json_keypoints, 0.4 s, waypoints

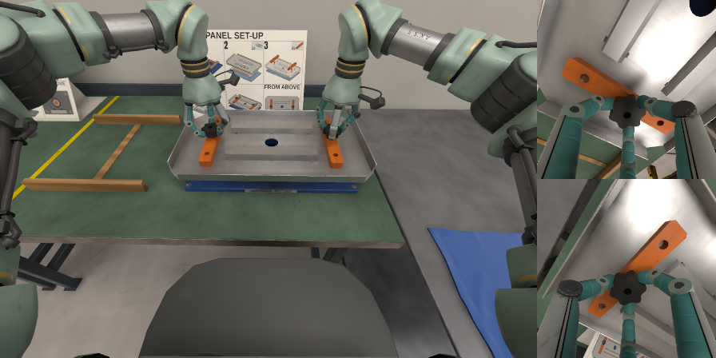R 590 -178 958, 0 0 -100, -17 98 0, 35, tips 0 -25 145, 26 10 145, -19 16 145. L 595 161 957, 0 0 -100, -44 -90 0, 35, tips 0 25 145, 20 -15 145, -25 -11 146. Base. Head 0 48. Camera 109 0 1294, 66 0 -75, 0 -100 0
{"right": {"points": [590.3, -177.1, 1077.6, 595.2, -204.9, 957.7, 585.7, -150.3, 957.4], "thumb": [0.0, -25.1, 145.0], "index": [26.0, 9.7, 145.3], "middle": [-18.6, 15.6, 145.0]}, "left": {"points": [594.9, 161.4, 1076.7, 582.5, 136.7, 956.7, 607.0, 186.2, 956.7], "thumb": [0.0, 25.3, 144.7], "index": [19.5, -14.6, 144.8], "middle": [-25.1, -10.5, 145.5]}, "base": [0.0, 0.0, 0.000], "head": [0.002, 0.839]}

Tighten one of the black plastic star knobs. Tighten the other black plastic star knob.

{"right": {"points": [588.4, -179.1, 1079.6, 583.9, -200.0, 959.6, 593.1, -159.2, 959.5], "thumb": [0.0, -3.0, 133.9], "index": [-8.2, -3.4, 124.8], "middle": [3.0, -7.6, 128.5]}, "left": {"points": [593.3, 162.4, 1079.0, 577.8, 149.4, 959.0, 608.1, 175.8, 958.9], "thumb": [0.0, 4.2, 134.5], "index": [-3.1, 5.3, 128.5], "middle": [10.5, 1.2, 125.0]}, "base": [0.3, -0.1, 0.000]}
